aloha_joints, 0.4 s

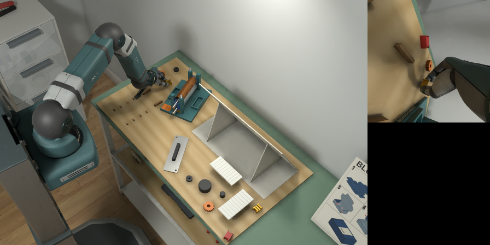R joints -31 76 88 -37 -56, 620 318 32, 64 -20 -74, 30 95 0, 7, tips 16 32 124, 16 62 126, 7 45 63. Torso joints 855. Base. Camera -35 -896 1467, 32 53 -78, 84 -55 -2
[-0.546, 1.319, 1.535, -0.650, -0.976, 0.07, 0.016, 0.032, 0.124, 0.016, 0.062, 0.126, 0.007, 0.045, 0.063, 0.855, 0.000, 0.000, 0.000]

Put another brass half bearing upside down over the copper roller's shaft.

[-0.533, 1.269, 1.488, -0.408, -0.735, 0.00, 0.018, 0.048, 0.119, 0.018, 0.046, 0.120, 0.007, 0.045, 0.063, 0.855, 0.000, 0.000, 0.000]
